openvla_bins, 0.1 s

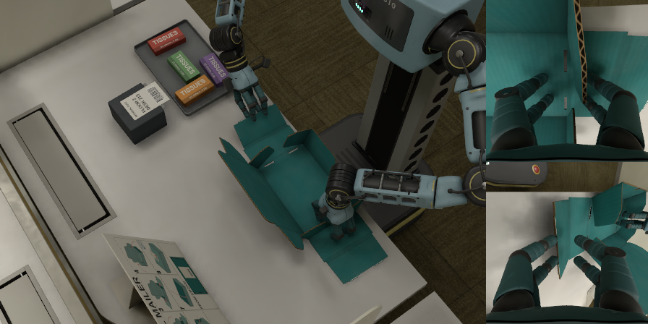R 35 -136 1802, 36 85 38, 38 23 -89, 24, tips 18 -22 132, 19 18 131, -19 19 131, -19 -22 132. L 227 155 1683, 1 49 87, 53 74 -43, 53, tips 18 35 131, 19 -34 130, -19 -29 130, -19 30 131. Base. Camera 2316, -2 -49 -87

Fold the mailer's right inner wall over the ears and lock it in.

132 129 115 128 128 128 44 128 129 128 128 128 128 128 128 128 128 129 127 128 128 128 128 128 128 113 128 128 128 128 128 128 128 128 128 128 128 128 128 128 128
